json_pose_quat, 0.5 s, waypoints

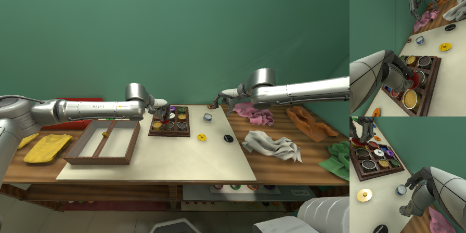R 584 -341 171, 0 0 -100, 94 35 0, 59, tips 12 13 134, 26 89 135, 7 89 135, -11 44 71. L 619 -32 124, 3 -5 -100, -59 80 -6, 6, tips 17 -39 134, 26 -61 135, 7 -61 135, -11 -46 60. Base. Camera 138 -15 566, 74 -12 -67, -16 -99 0
{"right": {"position": [0.584, -0.341, 0.171], "rotation": [0.000, -0.571, -0.821, -0.001], "gripper": 0.059, "thumb": [0.012, 0.013, 0.134], "index": [0.026, 0.089, 0.135], "middle": [0.007, 0.089, 0.135], "ring": [-0.011, 0.044, 0.071]}, "left": {"position": [0.619, -0.032, 0.124], "rotation": [0.007, -0.313, 0.949, -0.030], "gripper": 0.006, "thumb": [0.017, -0.039, 0.134], "index": [0.026, -0.061, 0.135], "middle": [0.007, -0.061, 0.135], "ring": [-0.011, -0.046, 0.060]}, "base": [0.000, 0.000, 0.000]}

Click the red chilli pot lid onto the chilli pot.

{"right": {"middle": [0.007, 0.088, 0.135], "ring": [-0.011, 0.044, 0.070]}, "left": {"position": [0.706, 0.000, 0.118], "rotation": [0.014, -0.388, 0.921, -0.028], "gripper": 0.000, "thumb": [0.016, -0.051, 0.130], "index": [0.024, -0.053, 0.132], "middle": [0.007, -0.056, 0.133], "ring": [-0.011, -0.045, 0.061]}}
